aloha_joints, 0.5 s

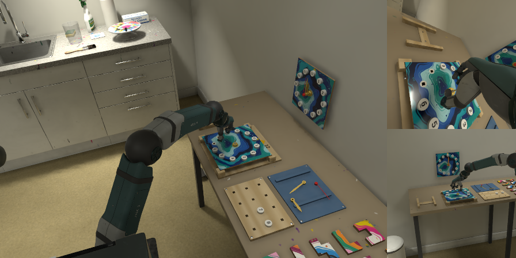R joints 51 30 80 32 -1, 489 -523 70, 0 0 -100, 65 -76 0, 20, tips 17 23 107, 17 71 108, 7 44 74. Torso joints 423. Base. Camera -425 -189 872, 77 -17 -61, -27 -96 -9
[0.887, 0.516, 1.403, 0.563, -0.023, 0.21, 0.017, 0.023, 0.107, 0.017, 0.071, 0.108, 0.007, 0.044, 0.074, 0.423, 0.000, 0.000, 0.000]

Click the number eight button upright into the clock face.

[0.887, 0.517, 1.402, 0.563, -0.022, 0.20, 0.017, 0.023, 0.107, 0.017, 0.072, 0.107, 0.007, 0.044, 0.073, 0.423, -0.155, 0.000, -0.001]
